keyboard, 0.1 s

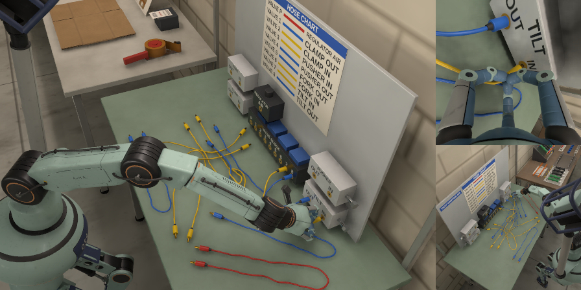R 284 1067 759, 62 68 39, 75 -35 -56, 1, tips 0 -11 134, 5 2 130, -9 5 133. Base. Camera 1105, 0 70 72, 100 0 0

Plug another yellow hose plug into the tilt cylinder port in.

> d3 r1 w1 x1 index 0 -1 0
